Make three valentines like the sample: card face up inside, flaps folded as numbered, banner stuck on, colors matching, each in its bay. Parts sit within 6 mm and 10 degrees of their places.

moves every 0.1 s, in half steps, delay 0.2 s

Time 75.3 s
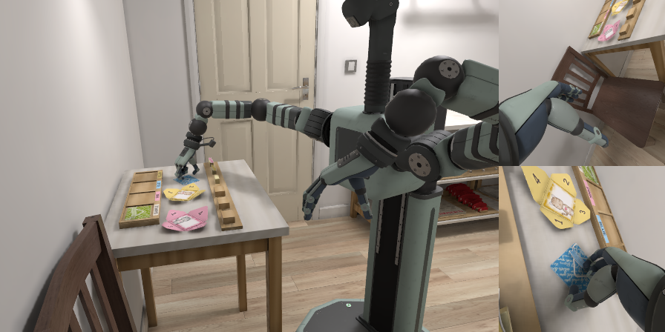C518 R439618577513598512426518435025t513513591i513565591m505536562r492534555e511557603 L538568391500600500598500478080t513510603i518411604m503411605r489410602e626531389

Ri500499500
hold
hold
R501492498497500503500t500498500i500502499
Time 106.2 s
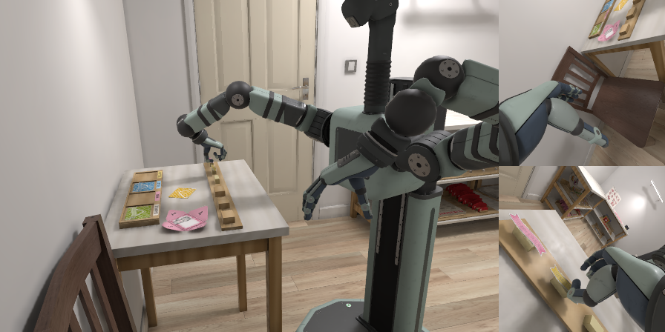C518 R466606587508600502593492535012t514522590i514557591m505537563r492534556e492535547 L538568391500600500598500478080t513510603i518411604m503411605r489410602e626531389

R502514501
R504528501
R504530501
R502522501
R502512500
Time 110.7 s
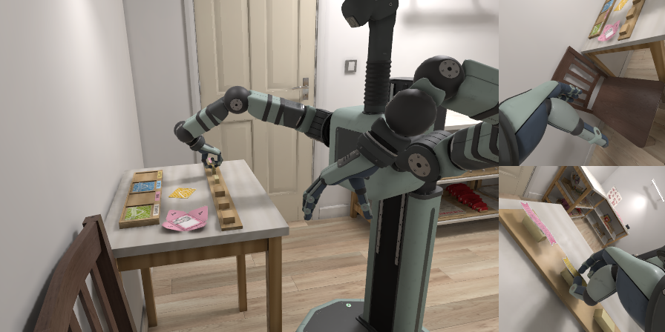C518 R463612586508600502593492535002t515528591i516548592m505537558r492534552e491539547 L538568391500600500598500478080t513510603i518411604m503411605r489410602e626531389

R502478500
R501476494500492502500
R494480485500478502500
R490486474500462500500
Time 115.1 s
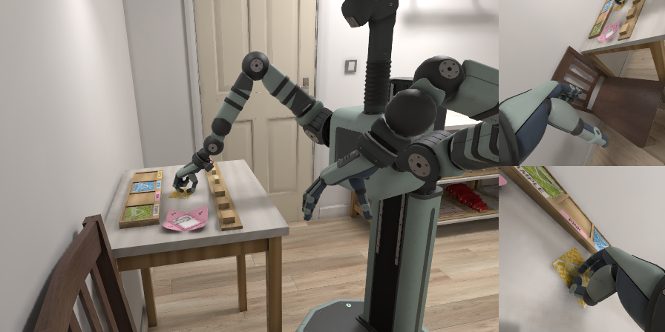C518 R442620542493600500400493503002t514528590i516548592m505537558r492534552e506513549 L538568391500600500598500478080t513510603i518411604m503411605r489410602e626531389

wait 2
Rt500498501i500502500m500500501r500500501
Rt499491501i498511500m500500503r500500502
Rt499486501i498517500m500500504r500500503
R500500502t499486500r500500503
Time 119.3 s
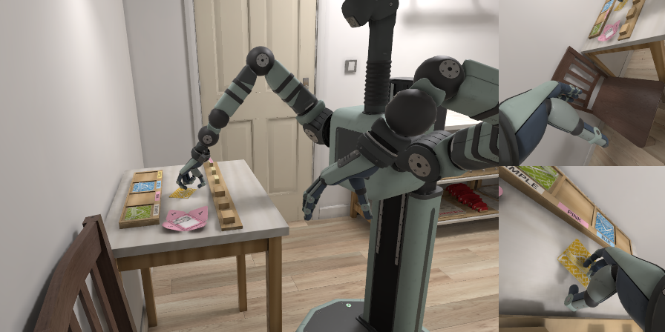C518 R449616540518598496405518524026t513513591i513566591m505537562r492534556e510509547 L538568391500600500598500478080t513510603i518411604m503411605r489410602e626531389

R502436471500492498500t500491506i500508506
R500440449499488496500i500506506
R497456425499484494500t500496503
R495476409499482494500t500498502
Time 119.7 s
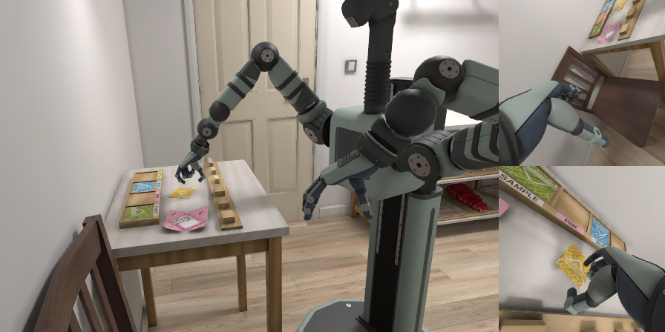C518 R449608537518598496404519521035t513507594i512572595m505537562r492534556e515505546 L538568391500600500598500478080t513510603i518411604m503411605r489410602e626531389

R497494400498480492500
R497506400499480494500
R497522415499482494500
R497532433499486496500
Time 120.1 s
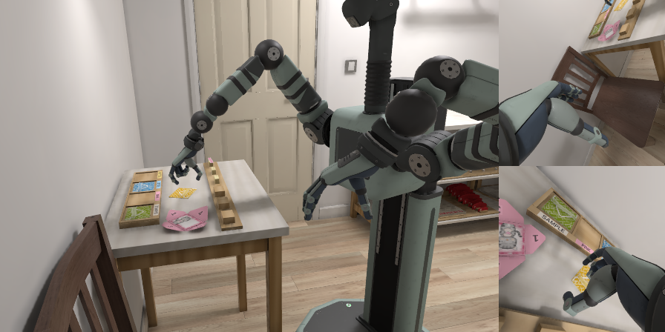C518 R449602519523597498403523509041t513503597i513575598m505537562r492534556e516505538 L538568391500600500598500478080t513510603i518411604m503411605r489410602e626531389

R499538459499492496500
R499536480500496498500
R501522494500498500500
R502508500
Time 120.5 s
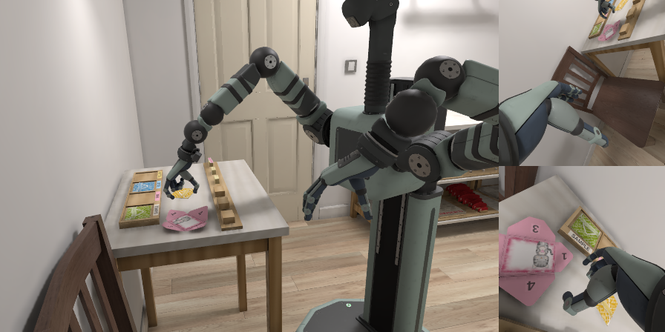C518 R448608505526596501404526499041t513503598i513575598m505537562r492534556e512510530 L538568391500600500598500478080t513510603i518411604m503411605r489410602e626531389

hold
hold
hold
hold
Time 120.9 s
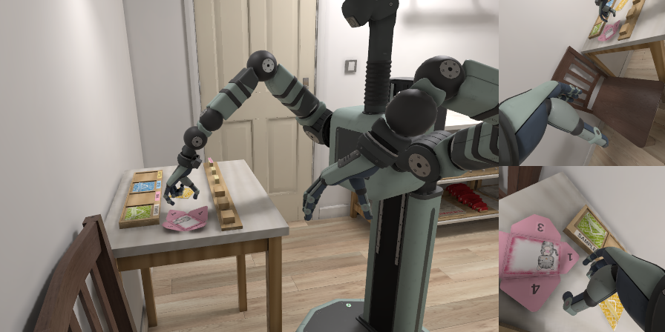C518 R448611503527596501404527498041t513503598i513575598m505537562r492534556e511512529 L538568391500600500598500478080t513510603i518411604m503411605r489410602e626531389

R499498502
hold
hold
R501498504
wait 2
R500518502
R500534502
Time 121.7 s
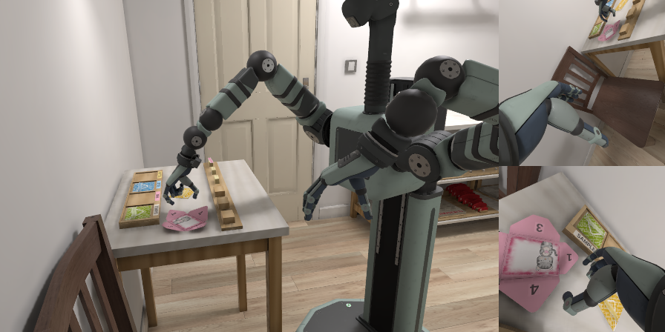C518 R448611504527596501404527498041t513503598i513575598m505537562r492534556e511512529 L538568391500600500598500478080t513510603i518411604m503411605r489410602e626531389

R500532502
R498516499
R492506494
R489502488
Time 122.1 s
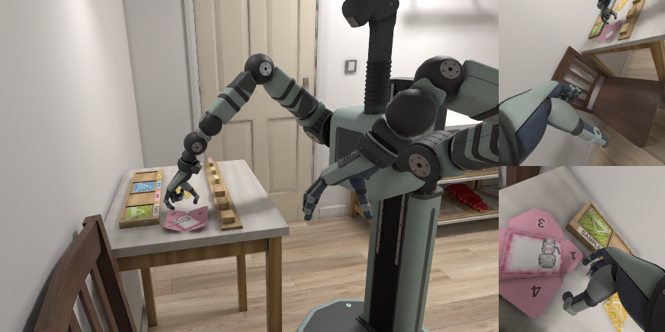C518 R448616504527596501404527498041t513503598i513575598m505537562r492534556e508515528 L538568391500600500598500478080t513510603i518411604m503411605r489410602e626531389

R493498487
R501498487
R506494492
R507490496
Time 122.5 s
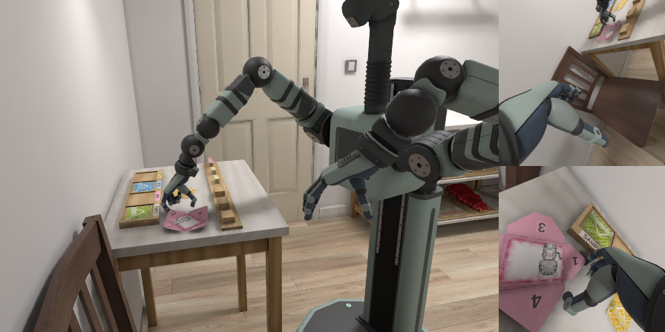C518 R446616501527596501404527498041t513503598i513575598m505537562r492534556e507516527 L538568391500600500598500478080t513510603i518411604m503411605r489410602e626531389

R509482496
R514478491
R521474483
R527474475
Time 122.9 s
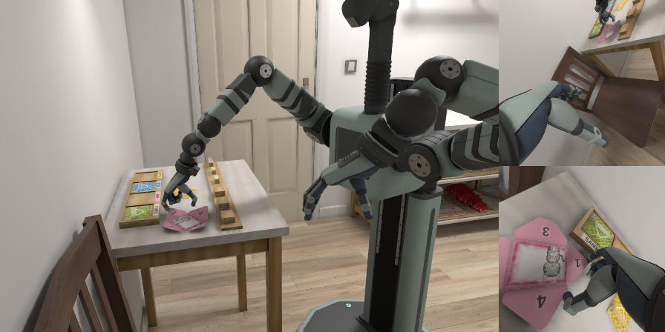C518 R447615500526596501404526498041t513503598i513575598m505537562r492534556e509515526 L538568391500600500598500478080t513510603i518411604m503411605r489410602e626531389

R532482470
R536494469
R534510472
R527522475
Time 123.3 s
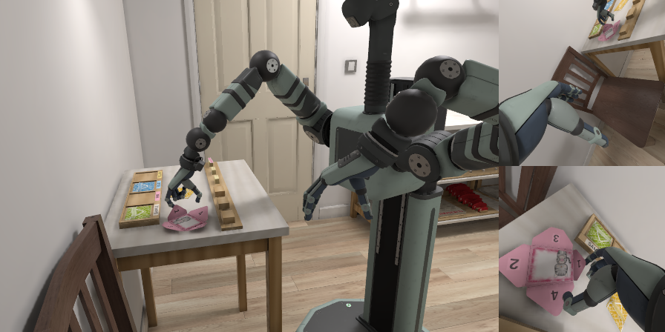C518 R452610494526596501404526499041t513503598i513575598m505537562r492534556e513512524 L538568391500600500598500478080t513510603i518411604m503411605r489410602e626531389

R519528483
R512518491
R509488494499500504500
R506460490498500509500
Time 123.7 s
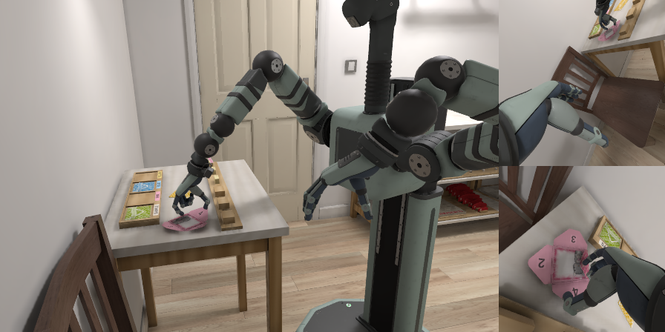C518 R458614489526596501404526499041t513503598i513575598m505537562r492534556e514512520 L538568391500600500598500478080t513510603i518411604m503411605r489410602e626531389

R506448480499500521500
R507456468499500533500
R508474455501500539500
R508490447499500541500e533510447
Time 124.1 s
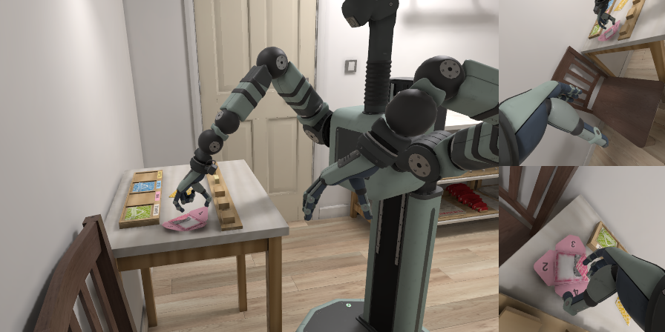C518 R459608486519598500402519498041t513503598i513575598m505537562r492534556e519509519 L538568391500600500598500478080t513510603i518411604m503411605r489410602e626531389

R508504447499500539500e514524452
R509514451498500537500e499536453
R508526463499500531500e488542458
R507530476501500520500e482542467
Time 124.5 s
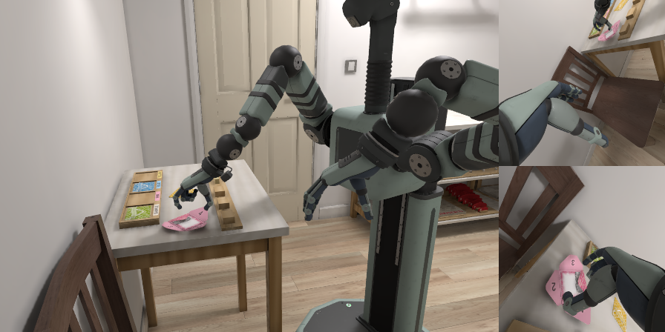C518 R459605475491600500400491498041t513503598i513575598m505537562r492534556e527510510 L538568391500600500598500478080t513510603i518411604m503411605r489410602e626531389

R504520489500500510500e487528480
hold
R500500502
hold
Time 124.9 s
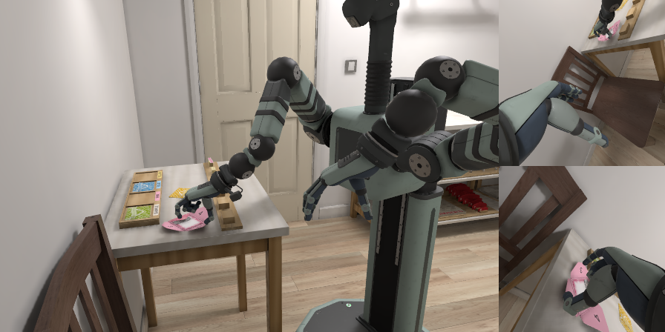C518 R460610469475597500403475498041t513503598i513575598m505537562r492534556e524517503 L538568391500600500598500478080t513510603i518411604m503411605r489410602e626531389

R500502502
R500516502e483516498
R499532502500502500500e469528499
R497530505e467528501
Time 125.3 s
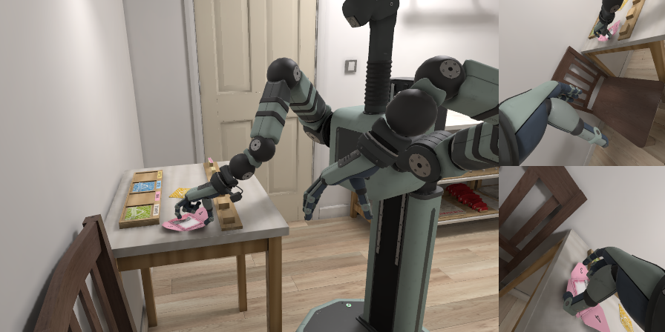C518 R460611469475597500403475498041t513503598i513575598m505537562r492534556e524517503 L538568391500600500598500478080t513510603i518411604m503411605r489410602e626531389

R496516507e475518506
R491504512e475510516
R486498520e476504520
R486492518
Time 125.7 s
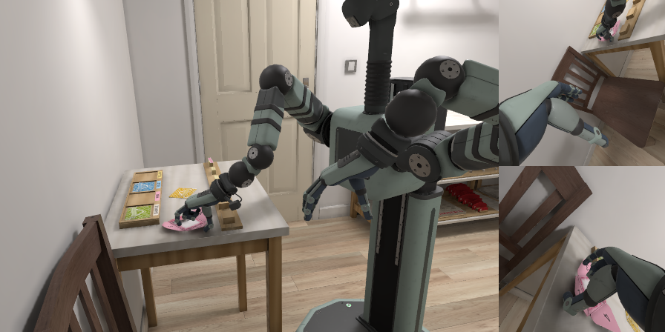C518 R459616469475597500403475499041t513503598i513575598m505537562r492534556e519521503 L538568391500600500598500478080t513510603i518411604m503411605r489410602e626531389

R491490512
R493484512
R489478515
R481472523
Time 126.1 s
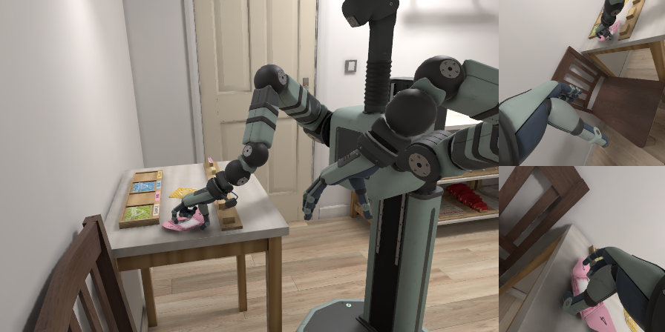C518 R457615472475597500403475499041t513503598i513575598m505537562r492534556e516521507 L538568391500600500598500478080t513510603i518411604m503411605r489410602e626531389

R474474529
R469482534
R467496536e490498519
R469510534e486506511
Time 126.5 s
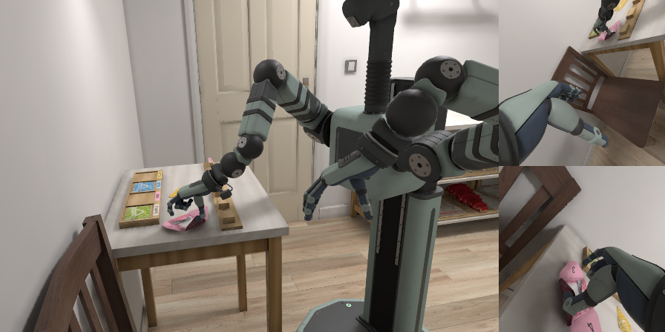C518 R453610476475597500403475499041t513503598i513575598m505537562r492534556e515518512 L538568391500600500598500478080t513510603i518411604m503411605r489410602e626531389

R474520529e481514508
R483526522
R491520514
R497492505
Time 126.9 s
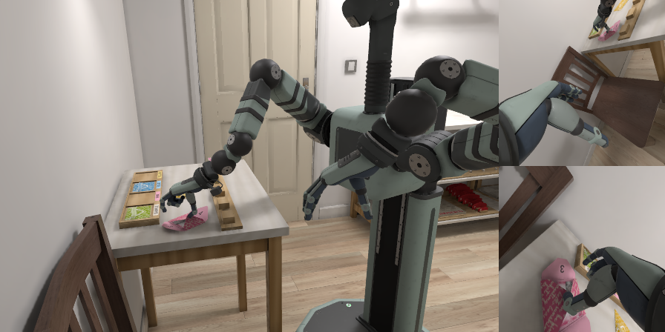C518 R447611482475597500403475499041t513503598i513575598m505537562r492534556e512518515 L538568391500600500598500478080t513510603i518411604m503411605r489410602e626531389

R500466498499500496500
R501456494498500484500
R498458490500500473500
R497468480501500467500
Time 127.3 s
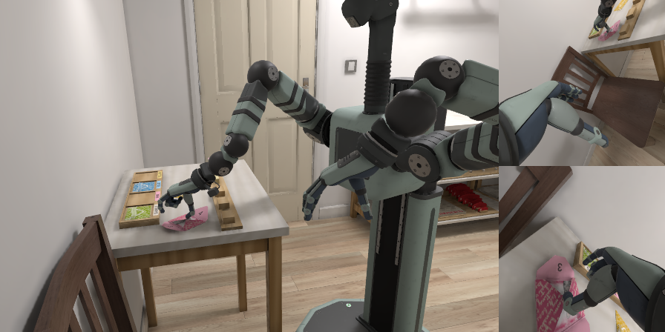C518 R445611483476597500403476499041t513503598i513575598m505537562r492534556e511518516 L538568391500600500598500478080t513510603i518411604m503411605r489410602e626531389

R498480472500500465500
R498492466500500465500
R498502466501500467500
R501510469499500467500
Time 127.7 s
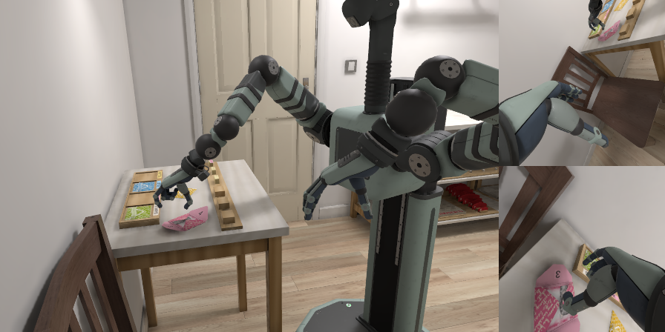C518 R445605479497600500400497499041t513503598i513575598m505537562r492534556e511516520 L538568391500600500598500478080t513510603i518411604m503411605r489410602e626531389

R500518475499500469500
R500526484499500478500
R500530490499500488500
R501520498499500494500
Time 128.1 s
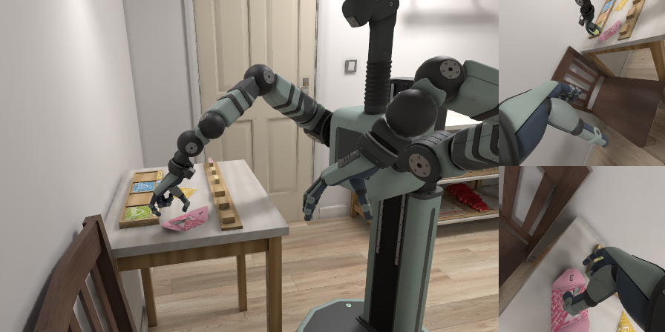C518 R445607472521598501402521499041t513503598i513575598m505537562r492534556e508522516 L538568391500600500598500478080t513510603i518411604m503411605r489410602e626531389

R502506501500500498500
hold
hold
R500516502
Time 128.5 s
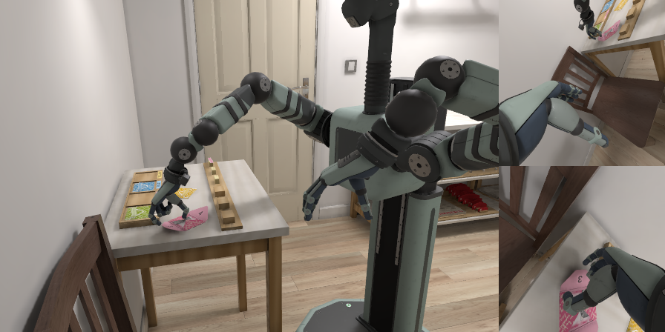C518 R445611471527596500404527499041t513503598i513575598m505537562r492534556e506527515 L538568391500600500598500478080t513510603i518411604m503411605r489410602e626531389

R500532502
R501532504
R501516506
R511504514
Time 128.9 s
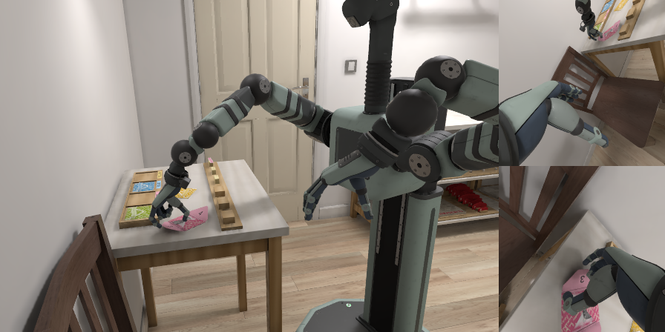C518 R446614470527596501404527499041t513503598i513575598m505537562r492534556e505528514 L538568391500600500598500478080t513510603i518411604m503411605r489410602e626531389

R519498520
R517492519
R511488512
R510484510
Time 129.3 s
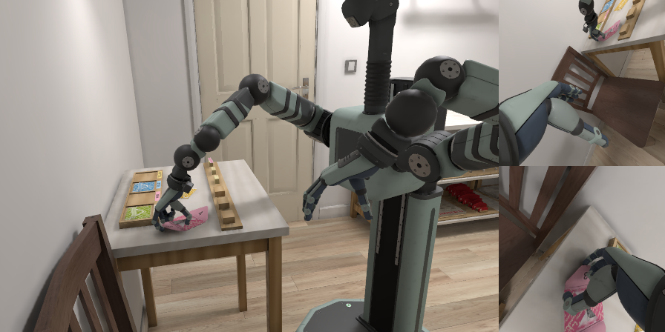C518 R447616473527596501404527499041t513503598i513575598m505537562r492534556e504527516 L538568391500600500598500478080t513510603i518411604m503411605r489410602e626531389

R513478513
R519474522
R527472529
R533482536
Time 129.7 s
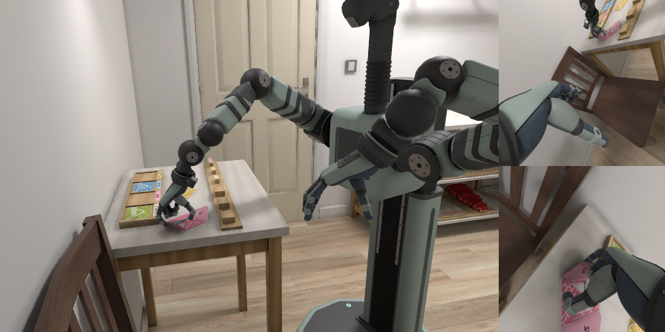C518 R450613475526596501404526499041t513503598i513575598m505537562r492534556e506523518 L538568391500600500598500478080t513510603i518411604m503411605r489410602e626531389

R535494537
R532512534
R527522529
R519526522
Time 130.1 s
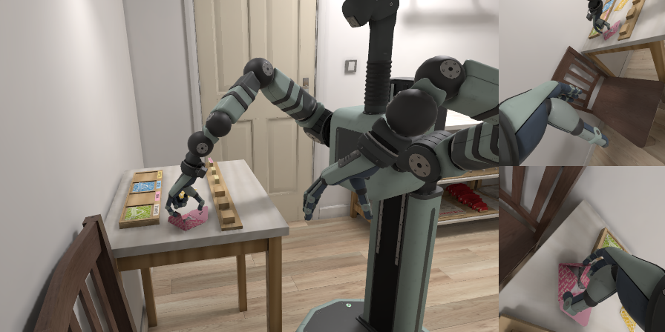C518 R456610481526596500404526499041t513503598i513575598m505537562r492534556e508517525 L538568391500600500598500478080t513510603i518411604m503411605r489410602e626531389

R512520516
R503490512501500504500
R497460513500500508500
R485446526501500520500
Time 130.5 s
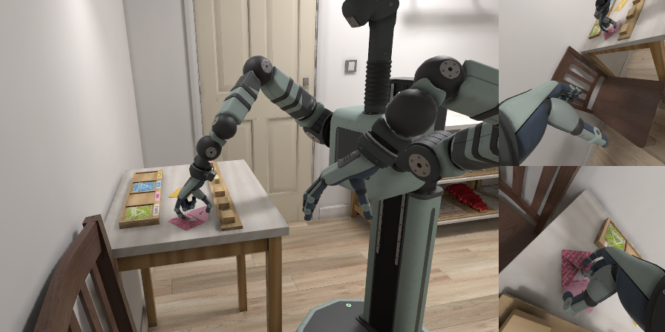C518 R460614485526596500404526499041t513503598i513575598m505537562r492534556e507516528 L538568391500600500598500478080t513510603i518411604m503411605r489410602e626531389

R476456540499500533500
R466474549499500541500
R463490552499500541500
R461504554501500539500
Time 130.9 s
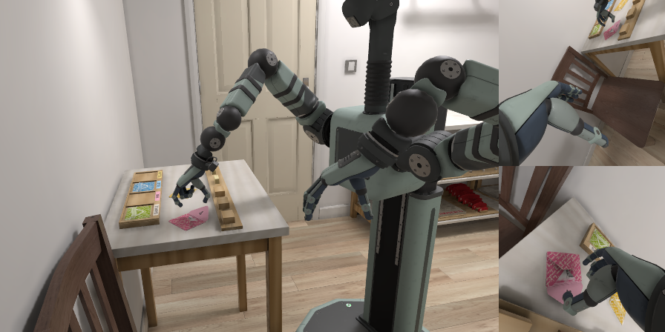C518 R457606490513599501401513499041t513503598i513575598m505537562r492534556e512510531 L538568391500600500598500478080t513510603i518411604m503411605r489410602e626531389

R465514551500500537500
R474526539501500531500
R484532526499500521500
R491522514498500511500
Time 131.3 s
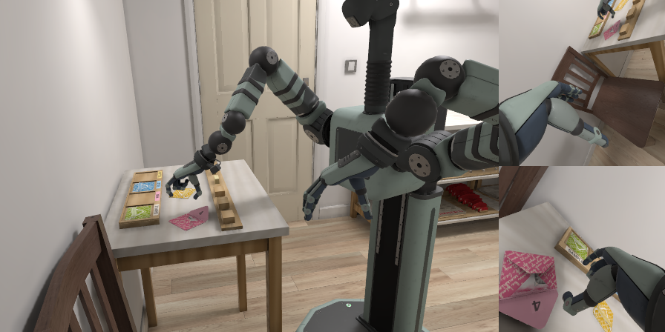C518 R448606500485599500401485499041t513503598i513575598m505537562r492534556e512510533 L538568391500600500598500478080t513510603i518411604m503411605r489410602e626531389

hold
hold
hold
hold
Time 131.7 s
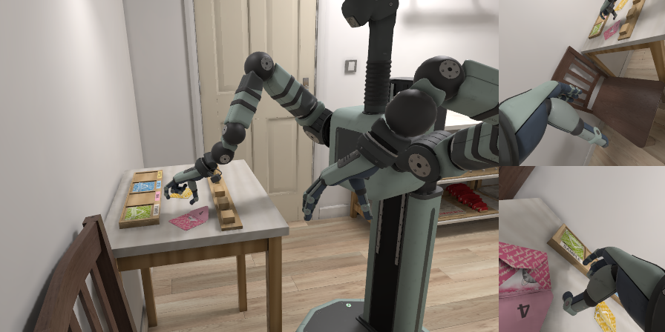C518 R445611504475597500403475499041t513503598i513575598m505537562r492534556e509513532 L538568391500600500598500478080t513510603i518411604m503411605r489410602e626531389

R500514502
R500528502
R500528502
R502518500
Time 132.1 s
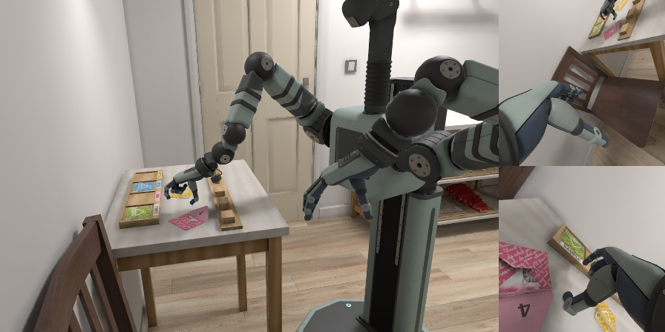C518 R445611504475597500403475499041t513503598i513575598m505537562r492534556e508513532 L538568391500600500598500478080t513510603i518411604m503411605r489410602e626531389

R502508489
R499502478
R498500474
R499498478
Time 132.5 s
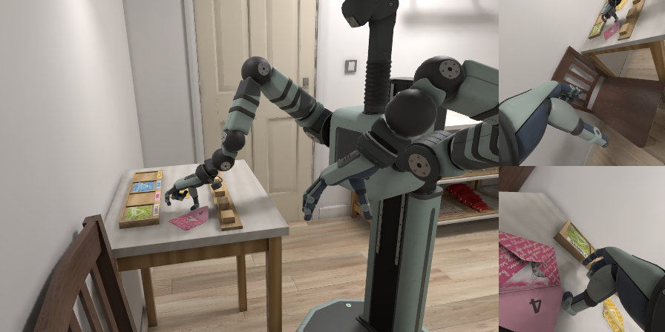C518 R445616503475597500403475499041t513503598i513575598m505537562r492534556e506516529 L538568391500600500598500478080t513510603i518411604m503411605r489410602e626531389

R500496490
R500490502
R500476510
R504466509
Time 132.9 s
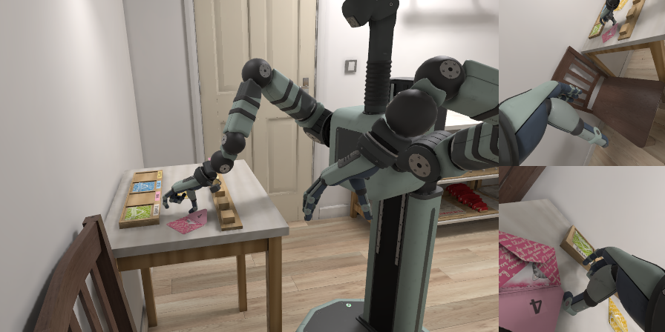C518 R445616498475597500403475499041t513503598i513575598m505537562r492534556e507517526 L538568391500600500598500478080t513510603i518411604m503411605r489410602e626531389

R521474503
R541490499
R551500499
R547500497
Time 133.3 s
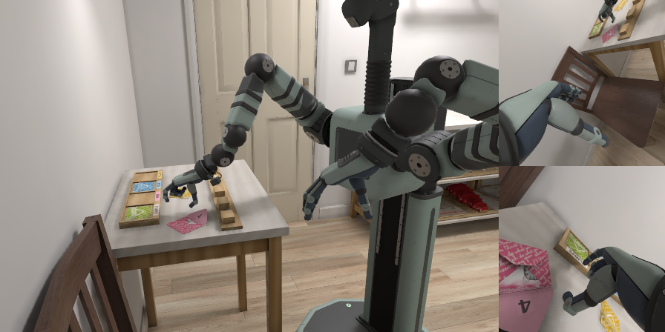C518 R446611499475597500403475499041t513503598i513575598m505537562r492534556e509514528 L538568391500600500598500478080t513510603i518411604m503411605r489410602e626531389

R529500502
hold
hold
R500498502
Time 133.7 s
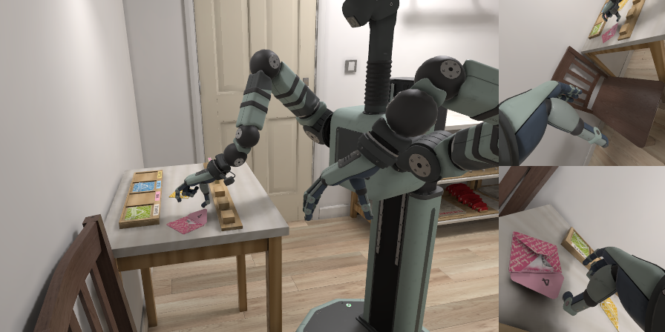C518 R455611498475597500403475499041t513503598i513575598m505537562r492534556e513511526 L538568391500600500598500478080t513510603i518411604m503411605r489410602e626531389

R502502501
R502516500
R502530500502500501500
R500528500
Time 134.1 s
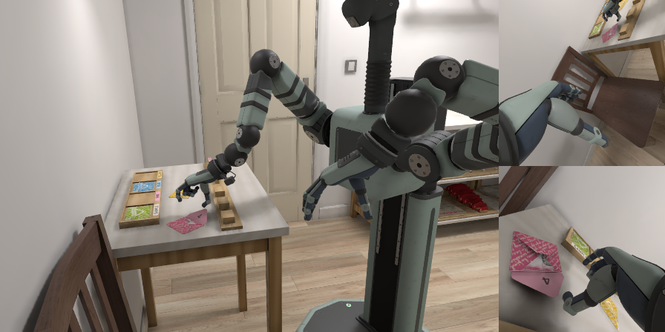C518 R455611499475597500403475499041t513503598i513575598m505537562r492534556e513511525 L538568391500600500598500478080t513510603i518411604m503411605r489410602e626531389

R504518499
R509506494e495508495
R514500489
R510500490
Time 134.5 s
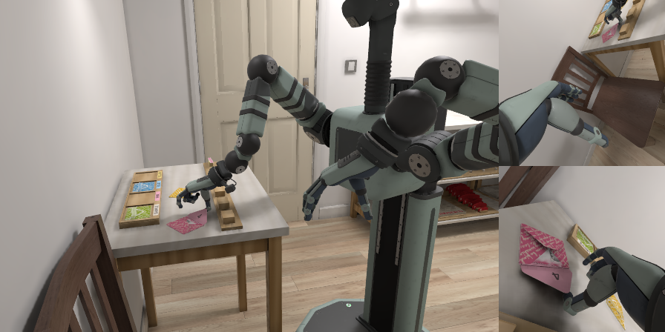C518 R455616498475597501403475499041t513503598i513575598m505537562r492534556e511515522 L538568391500600500598500478080t513510603i518411604m503411605r489410602e626531389

R504498491
R498492492
R495484495
R490474492
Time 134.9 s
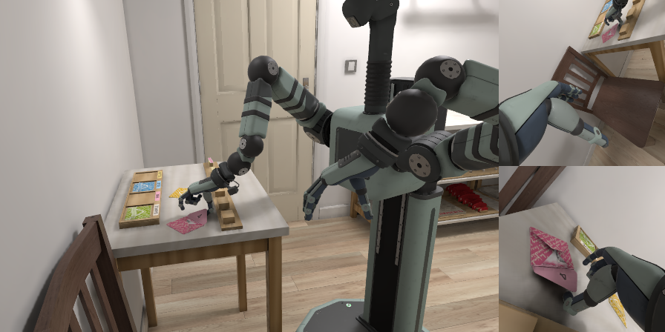C518 R457616495475597501403475499041t513503598i513575598m505537562r492534556e511516520 L538568391500600500598500478080t513510603i518411604m503411605r489410602e626531389

R484464485
R476464477
R469470470
R463484463
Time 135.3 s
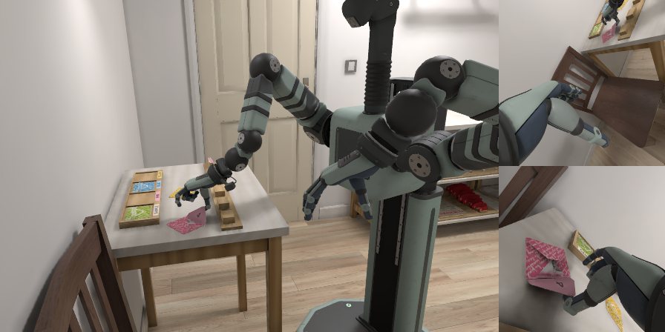C518 R455611493474597501403474499041t513503598i513575598m505537562r492534556e513513521 L538568391500600500598500478080t513510603i518411604m503411605r489410602e626531389

R460498462
R463516463
R466528469
R477534481
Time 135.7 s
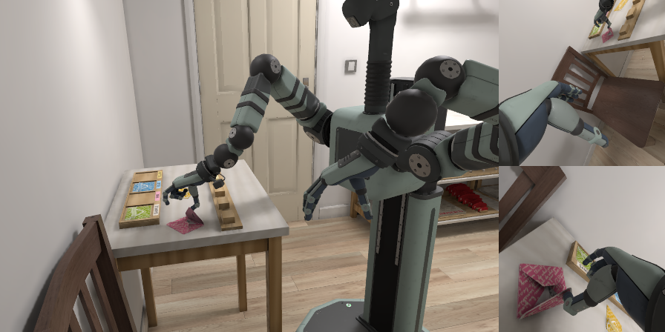C518 R448608486475597501403475499041t513503598i513575598m505537562r492534556e512515519 L538568391500600500598500478080t513510603i518411604m503411605r489410602e626531389

R488530491
R495520497
hold
R502484501
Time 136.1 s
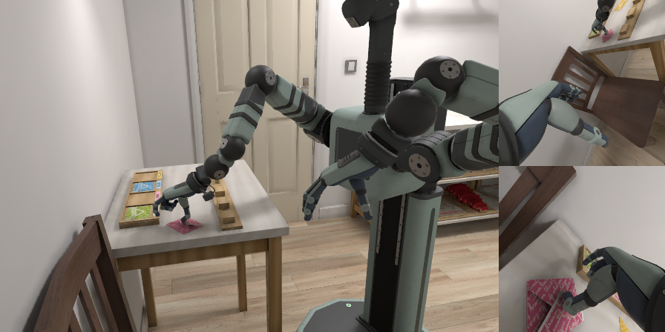C518 R442614480475597501403475499041t513503598i513575598m505537562r492534556e509523514 L538568391500600500598500478080t513510603i518411604m503411605r489410602e626531389

R503462503
R503446503
R503446503
R500464502
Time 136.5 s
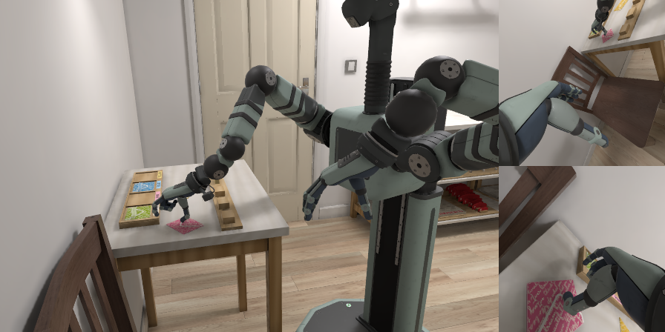C518 R442613480475597501403475499041t513503598i513575598m505537562r492534556e510521515 L538568391500600500598500478080t513510603i518411604m503411605r489410602e626531389

hold
hold
hold
R495494530500498498500t500502498i500498498
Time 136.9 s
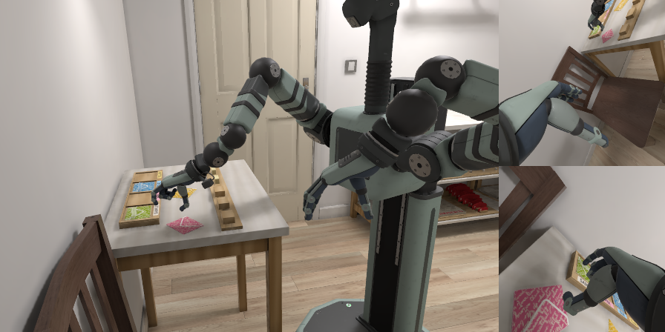C518 R442605480475597501403475499041t513503598i513575598m505537562r492534556e512517517 L538568391500600500598500478080t513510603i518411604m503411605r489410602e626531389

R487490558499494496500t500505494i500495494
R480492585499492496500t500509493i500492494
R477496598499490494500t501510494i501490495
R475498606501488494500t501510497i501490498
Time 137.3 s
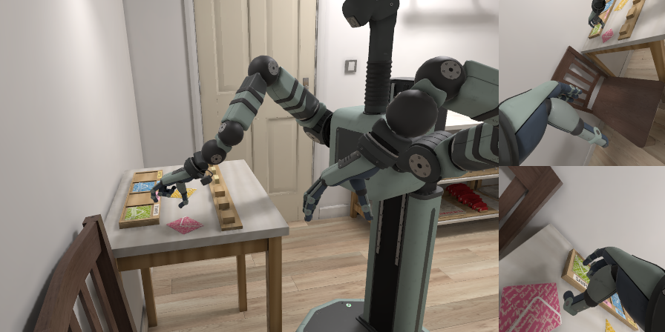C518 R440604485476597501403476497037t513505596i513573596m505537562r492534556e511515522 L538568391500600500598500478080t513510603i518411604m503411605r489410602e626531389

R472498611501486494500t501510499i501490499
R473500613500488492500t501509500i501495500
R473500613500488492500i501495500
R479500614501488494500t499496500i500499500m500500499r500500499
